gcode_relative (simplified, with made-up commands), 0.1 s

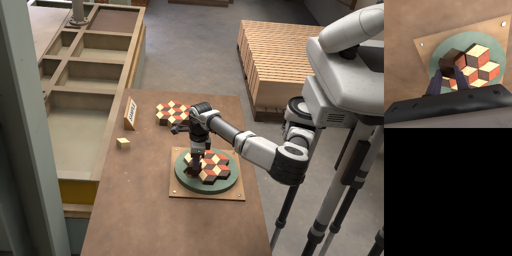R 600 41 96, -1 0 -100, 2 -100 0, 30. Base. Camera 683 1073 1020, -4 -80 -59, -100 -1 9

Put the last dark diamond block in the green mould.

G91 G1 X-0.5 Y-0.1 Z-2.1 A0.0 B0.0 C0.0 S0.0
